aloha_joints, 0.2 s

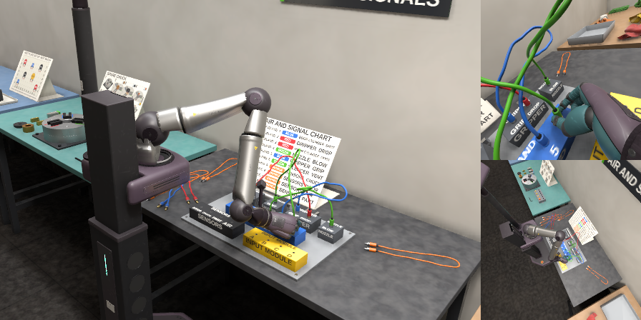R joints 45 75 -33 111 -36 -81 91, 337 -391 877, 76 21 -61, 28 -96 2, 0, tips 19 37 124, 16 60 125, 7 45 63, -10 43 56, -22 42 51. Torso joints 783. Base. Camera -829 -1180 1726, 69 61 -40, 67 -74 2
[0.778, 1.311, -0.577, 1.940, -0.632, -1.415, 1.585, 0.00, 0.019, 0.037, 0.124, 0.016, 0.060, 0.125, 0.007, 0.045, 0.063, -0.010, 0.043, 0.056, -0.022, 0.042, 0.051, 0.783, 0.000, 0.000, 0.000]

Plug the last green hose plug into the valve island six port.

[0.778, 1.329, -0.567, 1.936, -0.628, -1.405, 1.579, 0.00, 0.021, 0.069, 0.107, 0.023, 0.028, 0.108, 0.007, 0.045, 0.063, -0.010, 0.044, 0.055, -0.021, 0.042, 0.051, 0.782, 0.000, 0.000, 0.000]
